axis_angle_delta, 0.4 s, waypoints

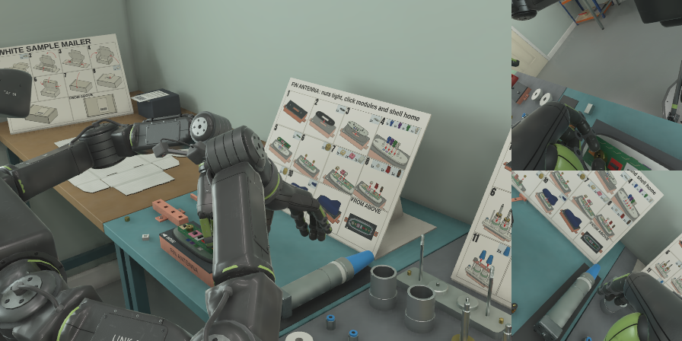R 410 -274 152, 0 1 -100, 98 18 1, 96, tips 15 -12 123, 21 106 124, 4 106 125, -13 107 122, -28 104 102. L 412 -43 56, 0 1 -100, 54 84 1, 3, tips 18 -34 106, 19 -57 108, 7 -45 63, -11 -43 56, -22 -42 51. Base. Camera -93 -928 641, 53 75 -40, 80 -59 -6

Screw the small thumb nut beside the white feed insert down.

right position: 0.0 0.0 0.0; thumb: 0.0 0.0 0.0
left position: -0.5 -0.1 -0.1; rotation: 0.01 0.02 -1.00 46.9; gripper: 0.0; thumb: 0.1 -0.7 -0.4; index: 0.1 0.8 -0.5; middle: 0.0 0.0 0.0; ring: 0.0 0.0 0.0; little: 0.1 0.0 0.1
base: 0.0 0.0 0.0
